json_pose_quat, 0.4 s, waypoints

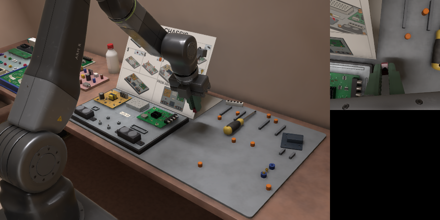R 609 21 778, 30 5 -95, 18 -98 0, 10. Base. Camera -167 -620 1355, 61 61 -50, 68 -73 -7
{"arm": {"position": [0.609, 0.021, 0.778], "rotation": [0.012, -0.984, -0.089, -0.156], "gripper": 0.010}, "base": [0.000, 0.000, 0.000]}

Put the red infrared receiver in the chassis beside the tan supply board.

{"arm": {"position": [0.560, 0.132, 0.778], "rotation": [0.049, -0.936, -0.316, -0.146], "gripper": 0.008}}
